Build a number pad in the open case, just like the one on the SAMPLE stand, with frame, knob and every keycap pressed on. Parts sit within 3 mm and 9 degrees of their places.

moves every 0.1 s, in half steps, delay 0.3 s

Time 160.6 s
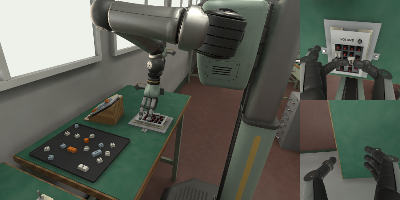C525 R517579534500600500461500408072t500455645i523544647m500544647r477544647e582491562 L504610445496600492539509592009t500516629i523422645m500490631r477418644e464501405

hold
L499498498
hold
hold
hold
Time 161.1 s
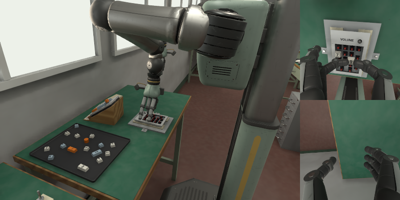C525 R517579534500600500461500408072t500455645i523544647m500544647r477544647e582491562 L504610445497600492539509592009t500516629i523422645m500490631r477418644e464501404

L499508498
L496518500
L497518499
L499514498t500496498m500506497
L501508497t500499499m500502499
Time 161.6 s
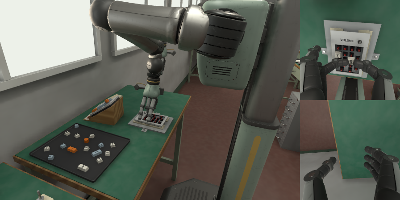C525 R517579534500600500461500408072t500455645i523544647m500544647r477544647e582491562 L503610445496600492539509592009t500516629i523422645m500490631r477418644e464502404

L501504497t500501500m500499500
hold
Lt500502500i500496498m500496500r500496498
Lt500503500i500487493m500494500r500489493
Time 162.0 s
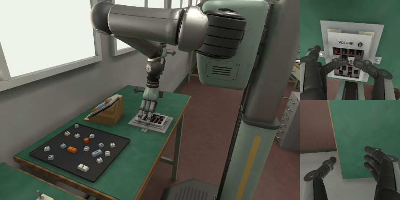C525 R517579534500600500461500408072t500455645i523544647m500544647r477544647e582491562 L503614445497600492539509592009t500516629i523422645m500490631r477418644e464504405

Lt500502500i500486492r500485490
L501490497t500499500i500487491r500487490
L501484497t500496500i500486489m500503500r500488491
L503484496504500498500t500493500m500505500
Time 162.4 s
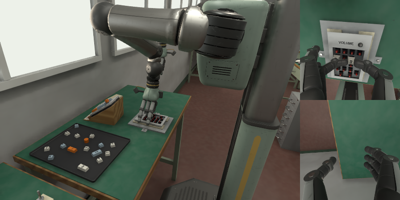C525 R517579534500600500461500408072t500455645i523544647m500544647r477544647e582491562 L503614445497600492539509592013t500518629i523417643m500487631r477414642e464504405

L502486495507500496500m500505500
Lm500506500
Lt500496500m500506500
Lm500506500
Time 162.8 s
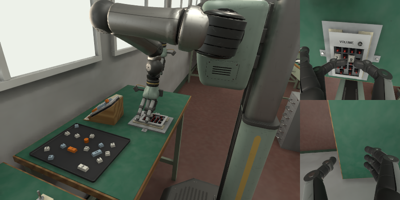C525 R517579534500600500461500408072t500455645i523544647m500544647r477544647e582491562 L503612445497600493539508592011t500516629i523401632m500487631r477399631e463503403

Lt500496500
Lt500496499
L502506499t500495499m500502499
L502512499t500499498i500501501m500505497r500501501
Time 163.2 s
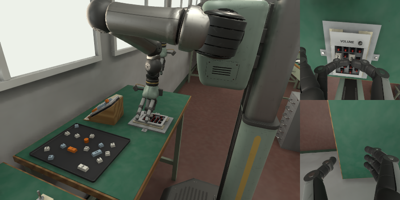C525 R517579534500600500461500408072t500455645i523544647m500544647r477544647e582491562 L503611445498600495539505592000t500511629i523398629m500493631r477398629e462502401

L502514499t500499498i500504503r500504504
L501516497i500505504r500505505
L501516497i500505504
L501516497t500498499i500504503m500505498
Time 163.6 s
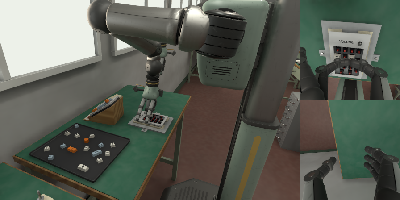C525 R517579534500600500461500408072t500455645i523544647m500544647r477544647e582491562 L503612445498600495539505592000t500508629i523398629m500494631r477398629e462503402

L500516496t500497499i500505504m500507497r500504503
L500514496i500507505r500506505
Li500507504r500506505
Li500507504r500507505
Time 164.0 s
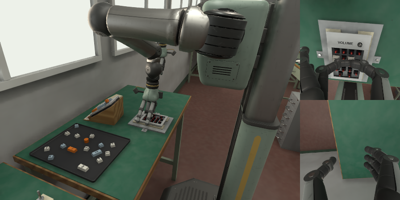C525 R517579534500600500461500408072t500455645i523544647m500544647r477544647e582491562 L503614446498600495539505592000t500509627i523403633m500495629r477403634e462505402

Li500507504m500506499r500504502
hold
Li500505503
L497506490t500498501i500502501m500505499r500497498
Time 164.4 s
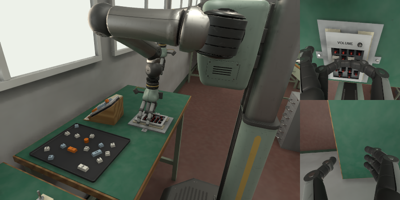C525 R517579533500600500461500408072t500455645i523544647m500544647r477544647e582491562 L503615446498600496539505592000t500508626i523411639m500496628r477409639e462505402

L489490478500498500500t500503502i500494497m500498501r500492495
L473478458498490501500t500510503i500485491m500488502r500485489
L454470433498474501500t500513502i500486491m500484501r500488491
L441474415498462501500i500488491r500493494e477472398
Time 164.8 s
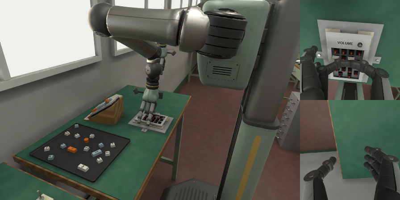C525 R517579534500600500461500408072t500455645i523544647m500544647r477544647e582491562 L503615445498600496539505592000t500509626i523416642m500496628r477416643e462505402

L435484407500460500500i500493494r500495496e481476384
L435492407498458501500e487488382
L435498407497458499500e496498379
L435502407497458499500e505502384
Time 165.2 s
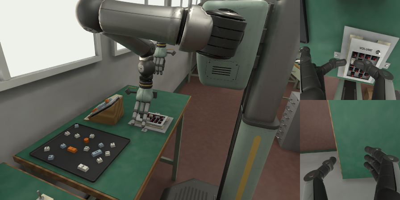C525 R517579534500600500461500408072t500455645i523544647m500544647r477544647e582491562 L493610433498600494523506597018t500519629i523402633m500483630r477406637e458501386

L435506407498460501500r500496497e513504385
L437512413498462501500e518508400
L442518419497464499500r500496497e519512417
L454520433498468501500r500496496
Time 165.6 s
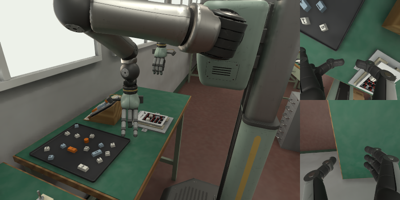C525 R517579534500600500461500408072t500455645i523544647m500544647r477544647e582491562 L479609413501600493491507599025t500522629i523398629m500480630r477404635e457499359

L471520459498478501500
L485518478498488501500r500496497
L496510491r500498498
L501502497500498500500r500496496
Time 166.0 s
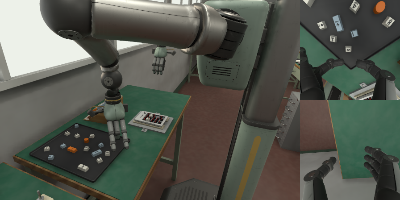C525 R517578533500600500461500408072t500455645i523544647m500544647r477544647e582491562 L466613396503600492465508593025t500522629i523398629m500480630r477400632e461501340

Lr500498498
hold
L502504499
L503514501501498502500e498522501
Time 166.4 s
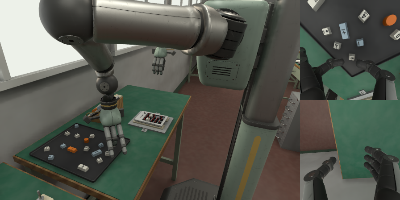C525 R517579533500600500461500408072t500455645i523544647m500544647r477544647e582491562 L464616393504600492460509591025t500522629i523398629m500480630r477399630e462503338

L503522501t500497500m500503500e498530496
L502520499t500495500m500505500e498524501
L501512497
L502504499t500496500m500505500
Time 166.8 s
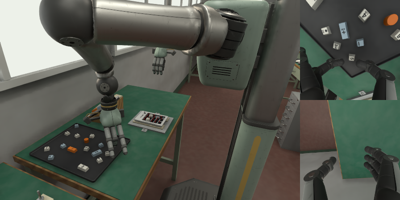C525 R517579533500600500461500408072t500455645i523544647m500544647r477544647e582491562 L464617393504600492459509591025t500522629i523398629m500480630r477397629e462505338

Lt500497500m500505500
Lt500497500m500505500
Lt500496499m500505500
Lm500505500
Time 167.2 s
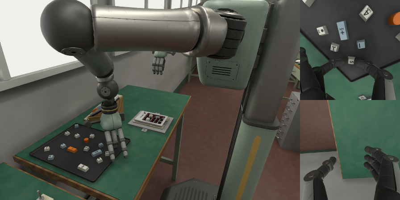C525 R517579533500600500461500408072t500455645i523544647m500544647r477544647e582491562 L464620393504600492459509591016t500518629i523398629m500484630r477397629e462508337

Lt500496500m500505500
Lt500499499m500503499r500501501
Lt500497497i500505504m500505496r500505505
Li500506505m500506496r500506505
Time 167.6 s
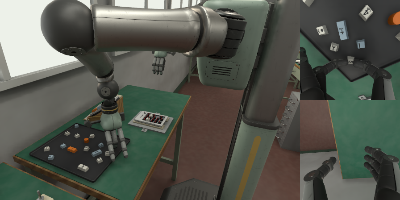C525 R517579533500600500461500408072t500455645i523544647m500544647r477544647e582491562 L464620393503600492459509591009t500515629i523398629m500489631r477397629e462508337

L501498497t500495497i500506505m500508496r500506505
L502490499i500506505r500506505
L506474504500498500500i500506505r500506505
L518458518500492500500i500507505r500507505
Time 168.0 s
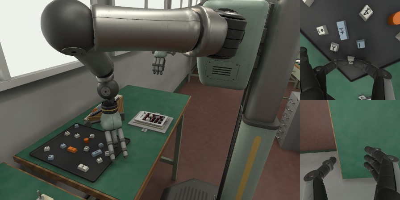C525 R517579533500600500461500408072t500455645i523544647m500544647r477544647e582491562 L464620393503600492459509591009t500516629i523401632m500489631r477400632e462508337

L541446542500478500500i500507504r500506504
L561446566500466500500
L572458578500462500500i500506503r500504503
L576472583500462500500i500507504r500505503e479490593
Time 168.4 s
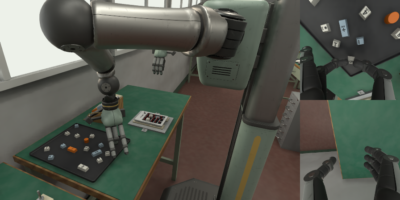C525 R517579533500600500461500408072t500455645i523544647m500544647r477544647e582491562 L466615395504600492456508590008t500516629i523407637m500489631r477407638e462506338

L580484586500462500500i500507504r500504502e482494609
L581490587500462500500i500506503r500500499e489484619
L580498586500462500500i500504502r500501500e497488622
L575504581500462500500i500503501r500504502e502508608
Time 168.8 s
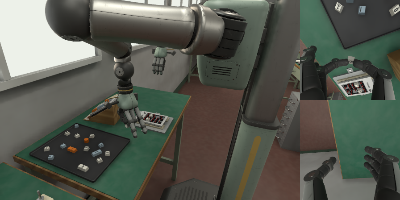C525 R517579533500600500461500408072t500455645i523544647m500544647r477544647e582491562 L480606411505600494434508575008t500516629i523415642m500490631r477413641e458503353

L569512573502466499500r500506503e508524594
L558520559502470499500
L536520538502478499500
L520516517502488499500r500503501
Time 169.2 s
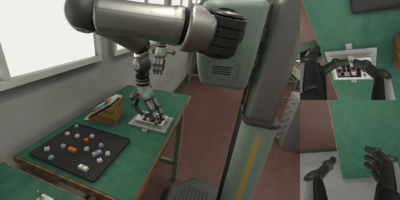C525 R517579534500600500461500408072t500455645i523544647m500544647r477544647e582490562 L497605430507600495416509553008t500516629i523421645m500490631r477416642e457501379

L509510505
hold
hold
hold
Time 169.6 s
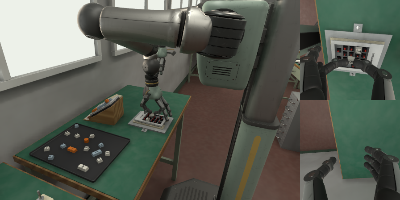C525 R517579534500600500461500408072t500455645i523544647m500544647r477544647e582491562 L506609439508600496408509539008t500516629i523422645m500490631r477420644e459507391

L499508498
L498516496
L500518496500502500500
L501514497t500497498m500506496
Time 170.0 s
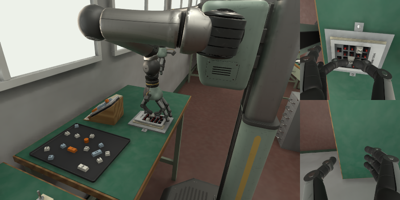C525 R517579534500600500461500408072t500455645i523544647m500544647r477544647e582491562 L506610440509600497408509539008t500516629i523422645m500490631r477423645e459507391

L502510499t500499500m500502499
Lt500501500m500499500
Li500498499m500495502r500498499
Lt500503500m500495502
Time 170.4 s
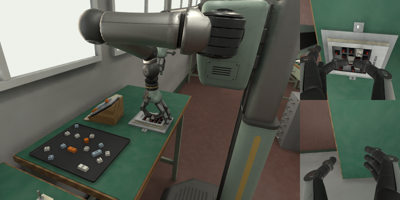C525 R517579534500600500461500408072t500455645i523544647m500544647r477544647e582491562 L506614439509600496409509539005t500515629i523422645m500492630r477423645e459510391

Lt500503500m500495502
Lt500504500m500493502
L503492496t500502500m500493502
L503486496t500496500i500477485m500500501r500476485
L503484496502500504500t500493500m500505500
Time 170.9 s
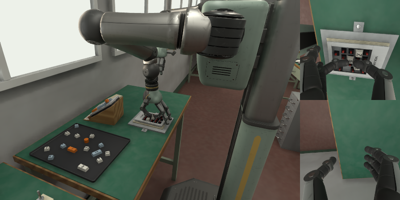C525 R517579534500600500461500408072t500455645i523544647m500544647r477544647e582491562 L506614440509600496409509539009t500517629i523421644m500490630r477421644e459510391

L503486496504500507500i500481487
L503492496t500495500m500506500
Lt500496500m500505500
L501498497501500502500t500497500m500505500
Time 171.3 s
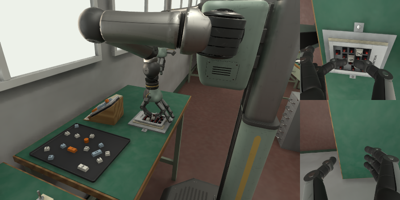C525 R517579534500600500461500408072t500455645i523544647m500544647r477544647e582491562 L506612439508600497408508539011t500516629i523405635m500487631r477404635e459509391

Lt500496500
Lt500496500
L501500497t500498499m500501499
L501504497i500502502m500505497r500502501
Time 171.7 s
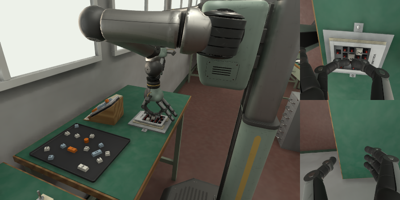C525 R517579534500600500461500408072t500455645i523544647m500544647r477544647e582491562 L507611439505600498408505539000t500511629i523398629m500494631r477398629e459508392

L501510497t500499498i500506505r500504503
L502514499r500506505
L502514499i500505504m500504498r500505504
L501516497t500498499i500505503r500505504
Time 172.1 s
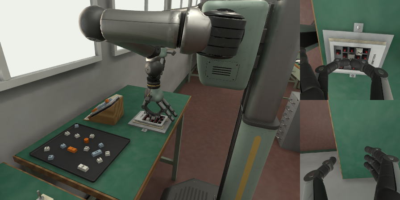C525 R517579534500600500461500408072t500455645i523544647m500544647r477544647e582491562 L507611439505600498408505539000t500509630i523398629m500494631r477398629e459508392

L501518497i500505503r500506504
Lt500497499i500505504m500506497r500506504
L502514495i500506504m500507498r500507504
Lt500497500i500507504r500507504
